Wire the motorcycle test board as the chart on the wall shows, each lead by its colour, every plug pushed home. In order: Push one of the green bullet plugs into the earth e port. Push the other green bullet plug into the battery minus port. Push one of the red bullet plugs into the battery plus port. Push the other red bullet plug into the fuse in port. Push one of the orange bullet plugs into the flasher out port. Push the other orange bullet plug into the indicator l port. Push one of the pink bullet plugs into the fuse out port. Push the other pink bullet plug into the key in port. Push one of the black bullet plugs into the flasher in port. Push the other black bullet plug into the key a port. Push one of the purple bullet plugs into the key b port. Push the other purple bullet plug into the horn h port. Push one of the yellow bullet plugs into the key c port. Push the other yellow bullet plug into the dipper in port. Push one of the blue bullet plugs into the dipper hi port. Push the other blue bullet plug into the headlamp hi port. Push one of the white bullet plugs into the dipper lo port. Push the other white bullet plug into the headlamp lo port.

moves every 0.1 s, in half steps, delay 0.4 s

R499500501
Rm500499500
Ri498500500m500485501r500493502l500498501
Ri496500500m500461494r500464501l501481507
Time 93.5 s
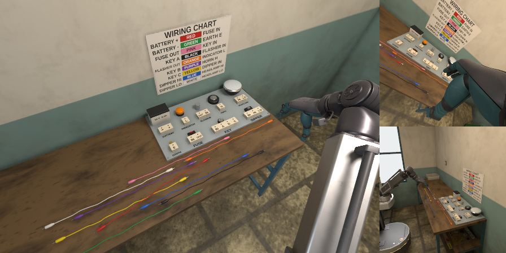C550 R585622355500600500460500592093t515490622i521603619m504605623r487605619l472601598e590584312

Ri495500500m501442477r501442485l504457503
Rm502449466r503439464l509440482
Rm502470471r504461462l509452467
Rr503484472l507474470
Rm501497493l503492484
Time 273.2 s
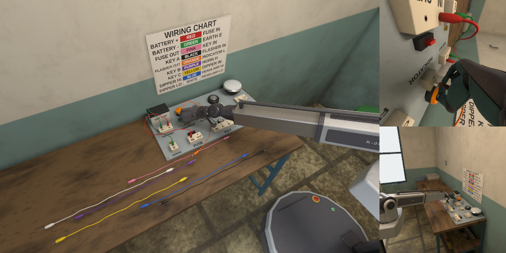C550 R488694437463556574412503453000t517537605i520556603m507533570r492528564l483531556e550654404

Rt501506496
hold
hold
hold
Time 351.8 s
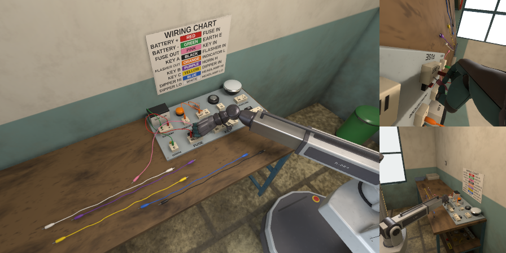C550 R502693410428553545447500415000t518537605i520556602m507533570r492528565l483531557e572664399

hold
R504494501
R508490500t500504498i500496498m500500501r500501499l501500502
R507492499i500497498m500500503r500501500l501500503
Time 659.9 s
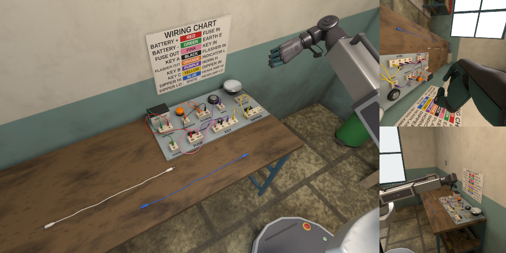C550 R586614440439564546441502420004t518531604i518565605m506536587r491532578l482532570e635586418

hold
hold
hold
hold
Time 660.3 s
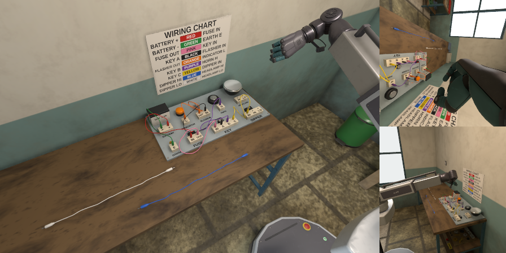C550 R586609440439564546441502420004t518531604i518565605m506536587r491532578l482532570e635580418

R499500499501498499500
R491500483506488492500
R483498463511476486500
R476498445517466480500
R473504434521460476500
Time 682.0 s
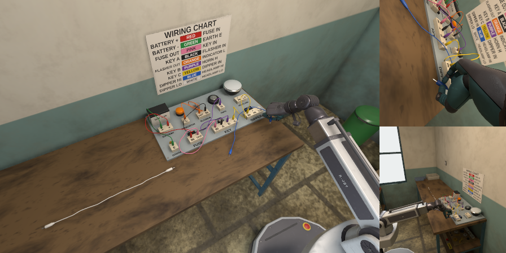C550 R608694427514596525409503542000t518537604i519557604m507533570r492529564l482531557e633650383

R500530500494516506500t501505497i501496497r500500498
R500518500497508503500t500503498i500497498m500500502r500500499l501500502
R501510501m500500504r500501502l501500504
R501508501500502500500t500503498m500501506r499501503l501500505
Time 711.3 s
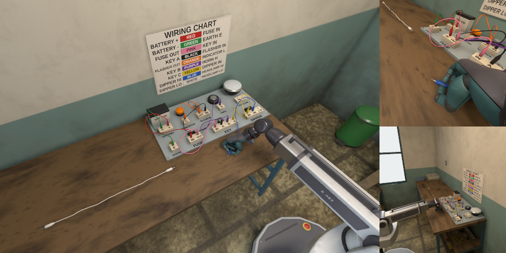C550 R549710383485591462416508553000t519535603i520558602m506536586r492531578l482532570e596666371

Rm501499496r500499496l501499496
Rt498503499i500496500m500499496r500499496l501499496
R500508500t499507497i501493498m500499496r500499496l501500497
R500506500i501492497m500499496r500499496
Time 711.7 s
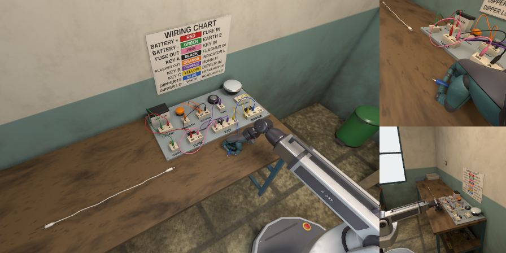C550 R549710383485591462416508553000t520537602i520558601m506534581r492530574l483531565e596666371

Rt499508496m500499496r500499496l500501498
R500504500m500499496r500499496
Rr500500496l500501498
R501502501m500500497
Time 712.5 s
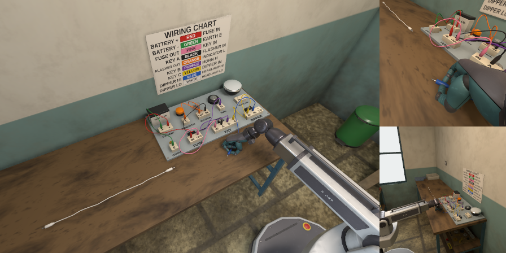C550 R549710383485591462416508553000t519537603i519558602m507532572r492528566l483531558e596666370

R510448510520498489500t500502498i500498499
R516434513530496482500
R518424516538496476500i500497499
R521418521545496474500t500503498i501495498
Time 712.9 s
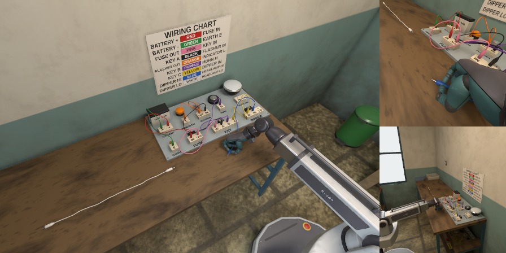C550 R549708383485591462416508553000t518537604i519557602m507532570r492528564l483531557e596664370

R527412524547494473500t500504497i501494497
R534406528547492473500t500505496i501493496
R541402535542492477500t501507496i502493496
R550402541535492482500t501508495i502492495
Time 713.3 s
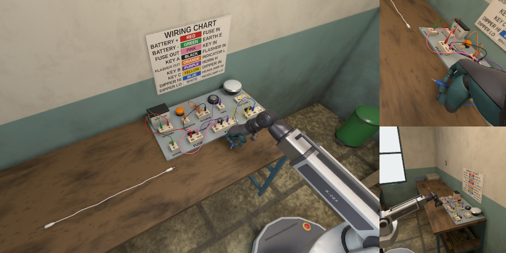C550 R553693387500599486416508553000t518537604i519558603m507533570r492528564l483531557e593650365

R558406549530492484500
R562416559525490486500t501511494i501491495
R561434578523488489500
R553456595521484493500
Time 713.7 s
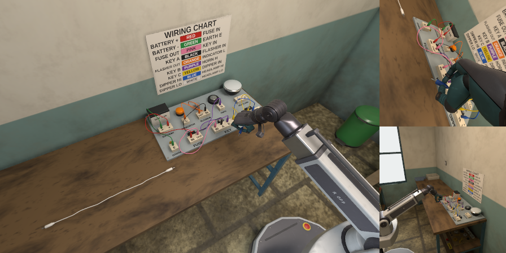C550 R561672394517597518414506551000t518537604i520557603m507533570r492528564l483531557e592633357

R534478610520480494500
R514494619517478494500
R497500619516476496500
R489502622514474497500t503512492i497492495
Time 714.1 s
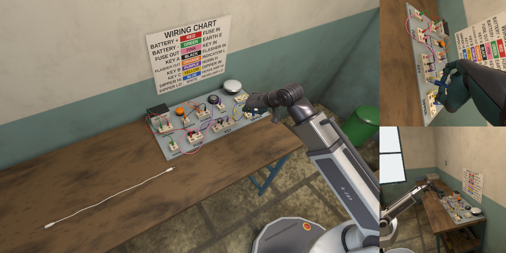C550 R574656408523590537411505545000t518537605i524555602m507533570r492528564l483531557e600621362

R486502622514470500500
R486504622513464501500
R485502620511460503500
R485504620511456503500
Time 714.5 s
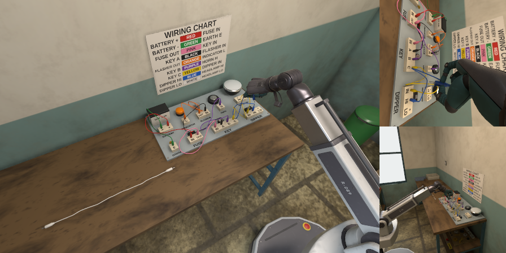C550 R576654434519584551405504529000t517537605i524555602m507533570r492528564l483531557e604619381

R485510620511454503500
R485524615511452506500
R489556593510454507500
R494588565508456506500
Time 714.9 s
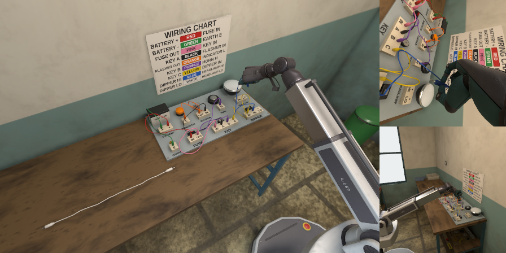C550 R572653460504579561400502503000t518537605i523555602m507533570r492528564l483531557e606620406

R496606533506464503500
R499610513503474503500t504512492
R500596500503484503500t503511493i498493496
R501576499501492501500t502507495i498496498
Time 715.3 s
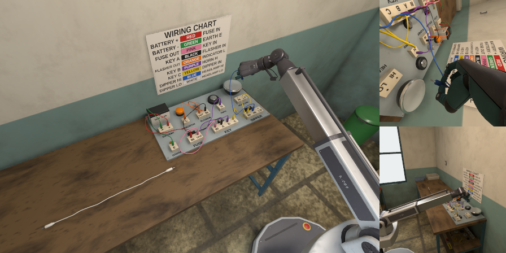C550 R569661481480574564405500469000t518537605i523555602m507533570r492528564l483531557e611627436

R501548499t500506496i498497498
R500526500i500497499
R500514500r499501499
R501510501
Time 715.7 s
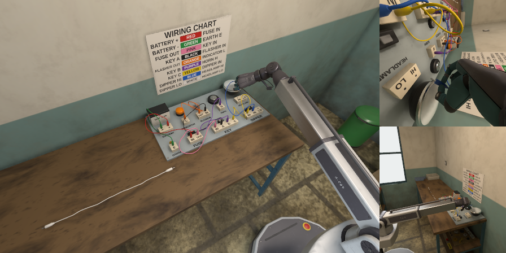C550 R568683484467572562412500453000t520537604i520556603m507533570r492528564l483531557e614647445

R501506501
hold
hold
hold
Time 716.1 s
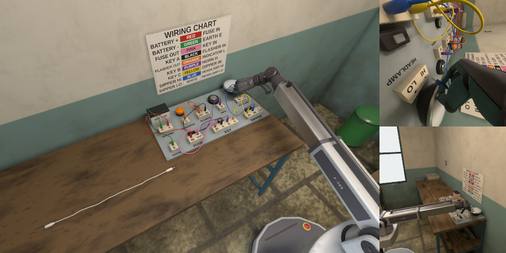C550 R568689484467572561412500453000t519538604i519557604m507533570r492529564l483531557e614654445

R499504501507500504500
R499510501517500508500
R499514501521500510500
R497514503520500511500
R497512503513500507500
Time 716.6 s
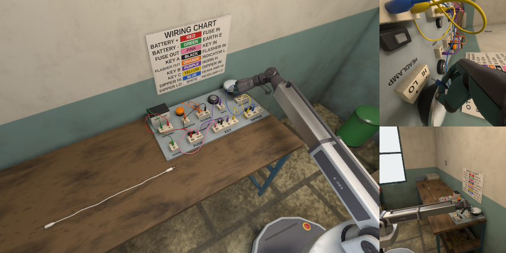C550 R568689484467571562412500453000t519537604i519557604m507533570r492529564l483531557e614654445

R500510500
Ri501495497
Rt501507496i501494496
R500504503t502508496i501493496
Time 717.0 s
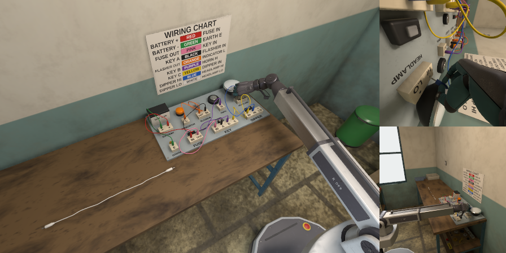C550 R567692485462560571412500453000t519537604i519557604m507533570r492529564l483531557e616661441

Rt502509495
Rt502510495i502492496
Rt502511494i502491495r500500498
hold
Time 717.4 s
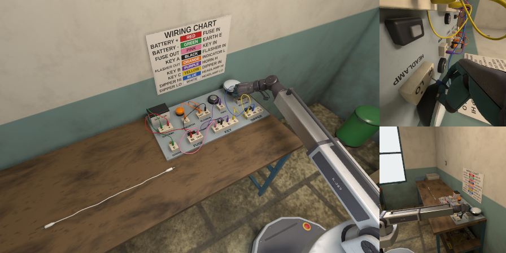C550 R567692485462559572412500453000t518538604i519557603m507533570r492529564l483531557e616662440

hold
Rt502511493i499491494
hold
hold
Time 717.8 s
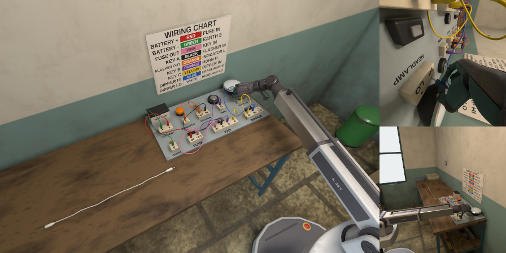C550 R567692485462559572412500453000t519538604i522556603m507533570r492529564l483531557e616662440

hold
Ri501492495
hold
R501502501t502510494i501493496
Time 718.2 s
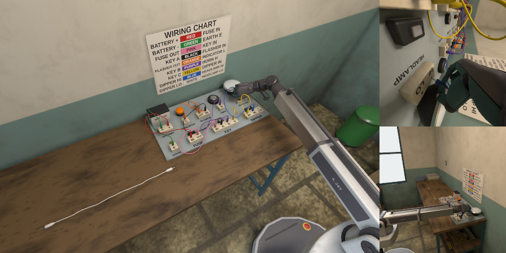C550 R567693485462559572412500453000t519538604i520556602m507533570r492529564l483531557e616662440

R503498497504500493500t501509495i501494497
R503496494507500487500t501508496i501495498
R503498494504500490500t501506496i501496498
R503502497t500503497i500498499m500500501r500500499
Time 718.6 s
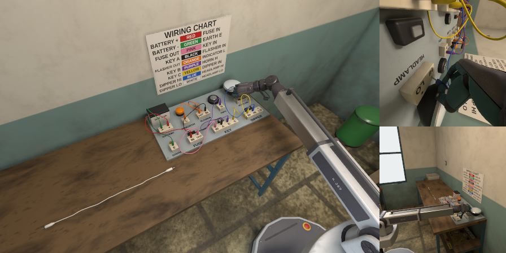C550 R567693485462559572412500453000t519538604i519556602m507533570r492529564l483531557e616662440

R501504499t499502498m500500504r500501501l501500503
R501504499504498501500m500500505r500501503l501500505
R503502494516498510500m500501505r499501503l500500505
R506500492525498520500m500501504r499500502l500500504
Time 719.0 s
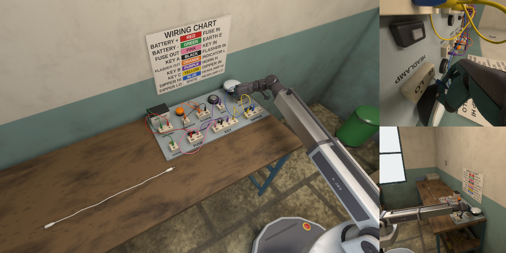C550 R568692484466559573412507453000t519538604i519556603m507533570r492529564l483531557e615660438

R507500490531498523500
R508502491530498521500
R507500493517500514500t501504498
R504502493504500507500i501496499m500500499r500500498l501500500
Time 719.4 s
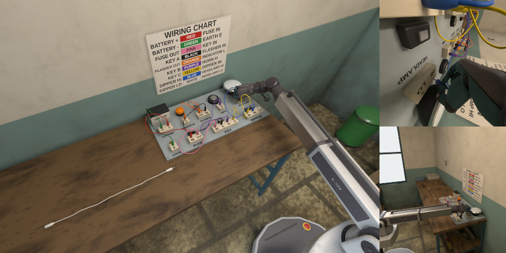C550 R568693483462551577412507453000t519537604i519557603m507533575r492530568l483531560e616663436

R501500496500500503500i501497499r500500497
R501500499t500503498i500498499r500500498l501500501
Rm500500501r500500499l501500502
Rt500503498m500500502r500500501
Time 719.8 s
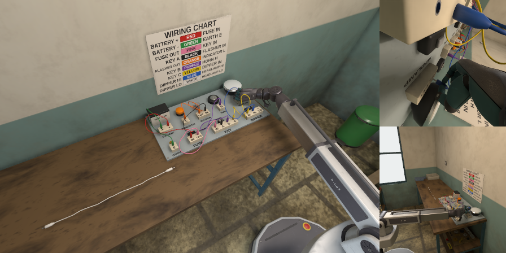C550 R569692481457533584412503453000t518537604i519557603m507533577r492529569l483531561e621672430

Rt501504498i501496498
R501500499501500499500t501506497i501495497m500500498r500500497l501500500
R500500497504500499500m500499496l501500498
R500500497t501507496i501495497m500499496r500499496l501500497
Rm500499496r500499496
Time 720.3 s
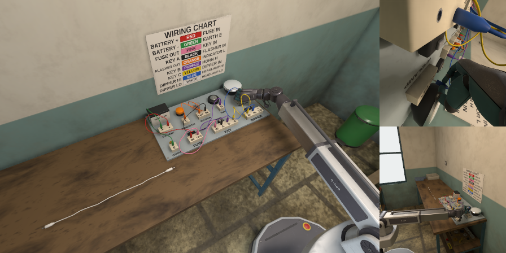C550 R569692481456533584412503453000t518537604i519557603m507533577r492529569l483531561e621672429

R501500499m500500497r500500496l500500498
R501502499
R501502501
hold
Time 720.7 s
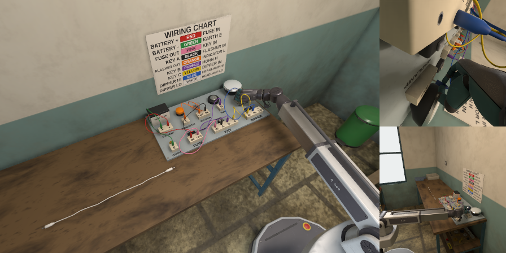C550 R569692480456531584412504453000t518537604i519556603m507533574r492529568l483531560e621672428

R500502503
R499502501
Rm500500499r499500498
R499504499t501509495i501493496
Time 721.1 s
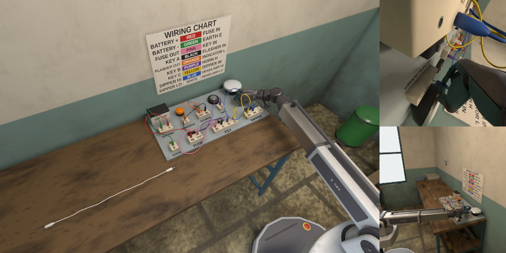C550 R570692480456531584412504453000t518537604i519556603m507533571r492529565l483531557e621672428

R501504499t502510494
Rt502511493i502491495r500500498
R501504501t502512492i502490494
R500504503t502514491i502489493
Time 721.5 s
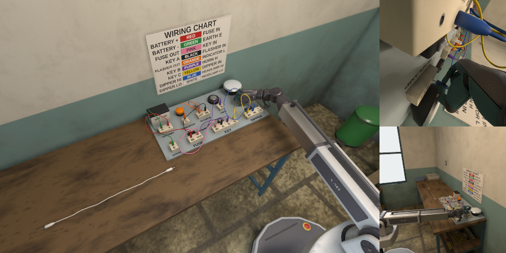C550 R569692480456531584412504453000t518537604i519556603m507533571r492529565l483531557e621673428

hold
R500504503
Rt502512493i501491495l501500500
Rt503511493i501492495
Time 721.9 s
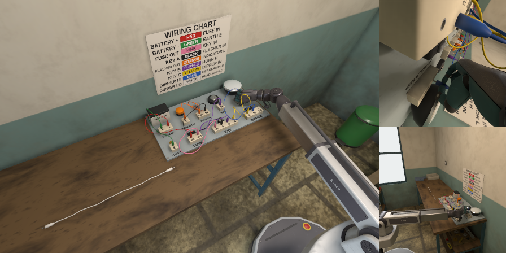C550 R569693480456531584412504453000t518537604i521556603m507533570r492529564l483531557e621673428

Rt503512493i501491494
Rt502513492i500489493
R501502501t503514491
hold
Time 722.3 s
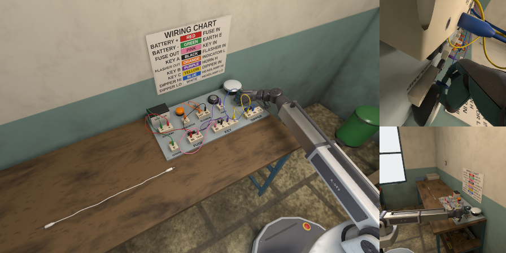C550 R569693480456531584412504453000t518537604i520556603m507533570r492529564l483531557e621673428

hold
hold
hold
Rt503516488i501486490l501500501
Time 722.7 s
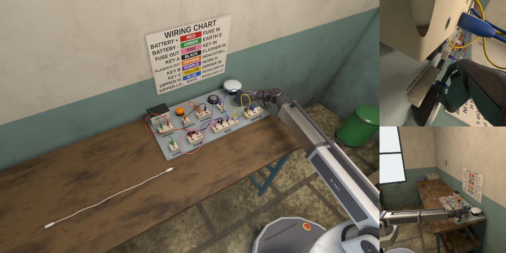C550 R569693480456531584412504453000t518538605i521556603m507533570r492529564l483531556e621673428

Rt504524481i503480483m500500501r500501500l501500502
Rt504525480i503480482r500501499l501500501
R500502500t504526478i505479482m499500500
R499504499t504527477i505479481m500500499r499500498
R499508499
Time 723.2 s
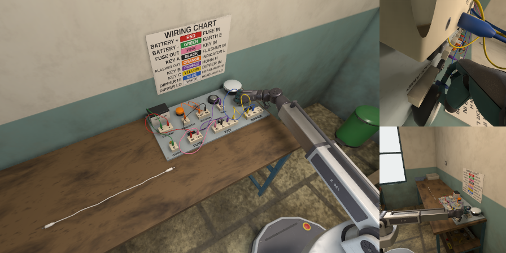C550 R569693480456531584412504453000t518538605i521556603m507533570r492529564l483531556e621673428

R497512500
R497514500
R499516501
R497516503
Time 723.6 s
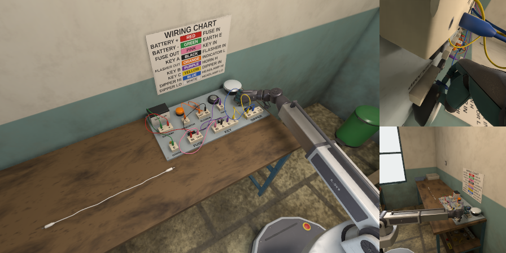C550 R570693480457531584412504453000t519538605i519556603m507532571r493529564l483530557e621674428

R497516503
R496520504
R496520504t504526478i506478480
R496520504
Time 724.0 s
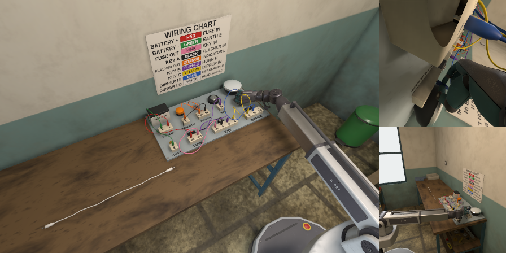C550 R570695480457531584412504453000t518538605i519556603m507533570r492529564l483530557e621675428

hold
hold
hold
R497508503t506522482i505481483l500501500
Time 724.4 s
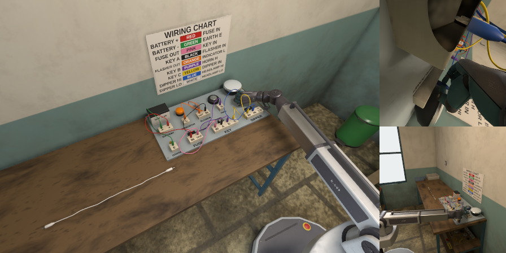C550 R570695480456531584412504453000t517538605i519556603m507533570r492529564l483530557e621676429

R499502501499500499500t505518486i504484487m500500499l500501499
R499498501489500494500t504514490i503488491r500499498
R499496501477500489500t504510494i502492494
R499494501470502485500t503508495i502494496r500500499
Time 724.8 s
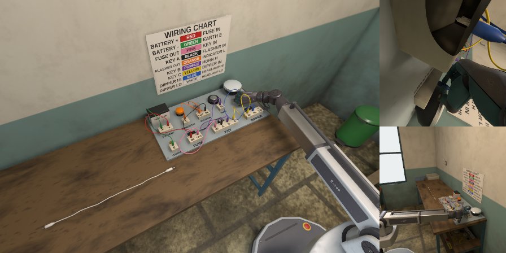C550 R570696480457531584412504453000t515538604i519556604m507533570r492529564l483530557e621676429

R499492501469502483500t502506496i501495497l501500501
R500494500480502489500t501505496i499496497
R500496500493500496500m500500501l501500502
Rt500504497i500497498m500500502r500501500
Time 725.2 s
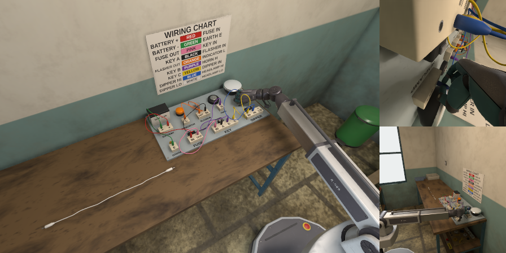C550 R570695480459543580412504453000t516538605i520556604m507532569r492528563l482531556e620672430

Rm500500503r500501501l501500503
Rt500503498i501498499l501500502
Rt500501499i500499499m500500499r500500499l501500500
Rt500499500i499500500l500500499
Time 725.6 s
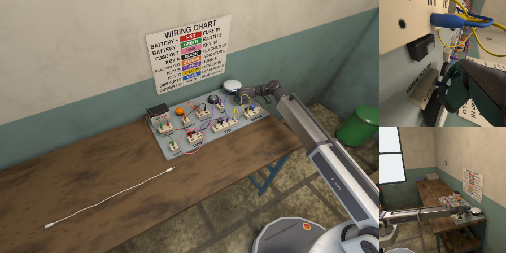C550 R570695480463555575412504453000t517537605i519556603m507532570r492529563l483531556e618665434

Ri500501500
Rt500499500
Rt500499500i500502501
Rt500496501i499504501
Rt499493501i498507501m500501505r499500503l500500504
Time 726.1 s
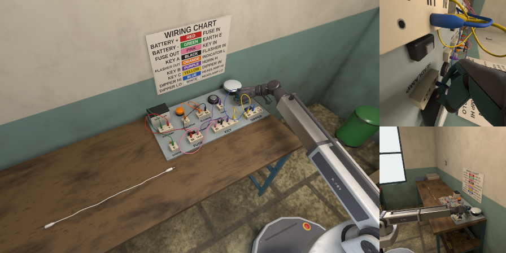C550 R570695480463555575412504453000t518536605i519557603m507532570r493529564l483531556e618665434

Rt500495500m499502510
Rt500499498m499502511r499501510l500500507
R503498500i500501500m499502506l500501509
R507494490t500501499m500502505r500501504l500501506
R511484477496500499500r500501503l500502504
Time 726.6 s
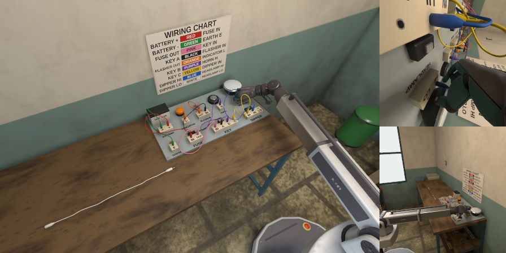C550 R570695480463555575412504453002t517531606i518563604m507533573r492529565l482531558e618665434

R515458467493500496500m500501503r500501503l500501502
R518436467489500494500m500501503l500501502
R514428475487500493500r500501503
R508432486489502494500m500501502l500500503
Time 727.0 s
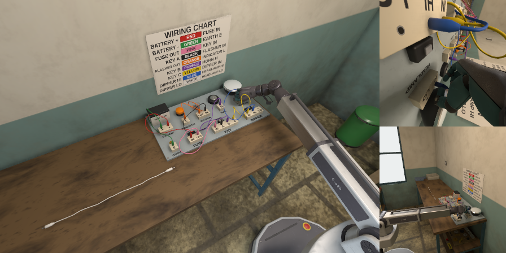C550 R571694478463556574412504453004t518531604i518565605m506535582r492530574l482532566e619665433

R503458494r500500501
hold
Rm500500501
R500500503
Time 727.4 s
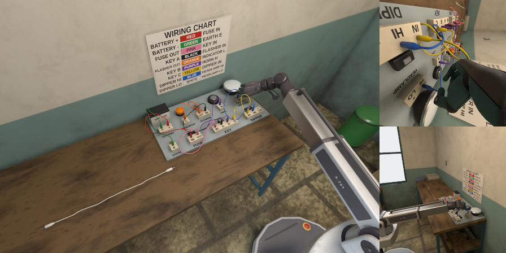C550 R574683472465562570412504452004t518531604i518565605m507536585r492531577l482533568e621652429

hold
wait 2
R506476497496502499500
R510448490493504499500
R516424482490508499500
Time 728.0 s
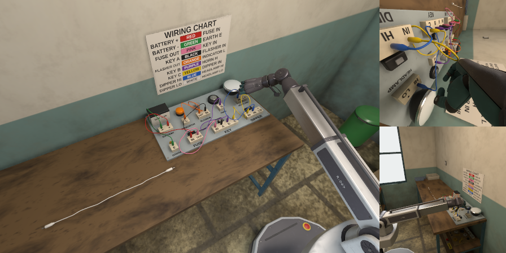C550 R574678471466564569412504453005t518531604i518565605m507536587r492531578l482532570e620647429

R520414472487512496500
R527422453483514494500
R530436439482516496500
R528458438483516497500
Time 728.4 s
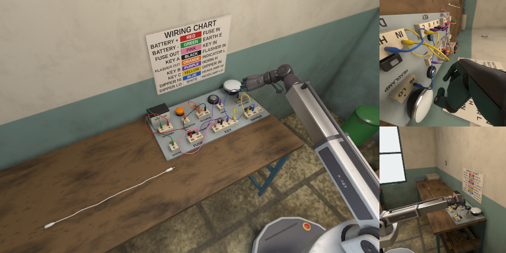C550 R575673470468566568411503454005t518531604i518565605m507536587r492531578l482532570e621641428

R521478448486512497500
R513492470490506499500
hold
hold
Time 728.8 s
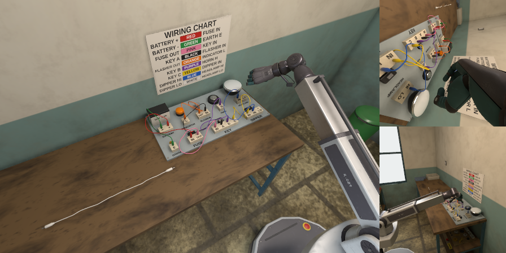C550 R581657460476574563407501463005t518531604i518565605m507536587r492531578l482532570e623625420

hold
hold
B500505500
B499513500
